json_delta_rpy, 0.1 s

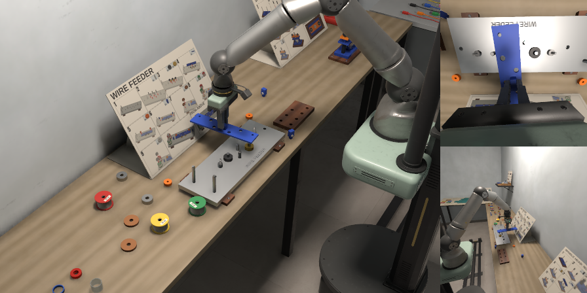R 498 323 111, 0 0 -100, -8 100 0, 13. Base. Camera -333 1532 1201, 44 -64 -63, -82 -57 0

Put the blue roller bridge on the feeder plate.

{"arm": {"position": {"x": 0.8, "y": -1.9, "z": 0.0}, "rotation": {"roll": 0.0, "pitch": 0.0, "yaw": -7.3}, "grip": 0.00}}
